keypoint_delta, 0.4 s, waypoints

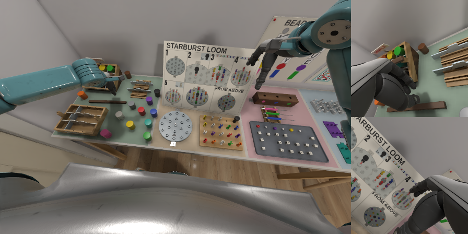R 268 272 328, 0 100 0, 11 0 99, 96, tips 15 -12 123, 21 106 124, 4 106 125. L -313 449 409, -2 100 0, 44 1 -90, 13, tips 15 -33 124, 22 -61 126, 4 -61 125. Base. Camera 533, 0 87 50, 100 0 0

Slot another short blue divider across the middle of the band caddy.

R500500500t500500500 L579508550492500491521501507t500501500i500501500m500500500 B500500500
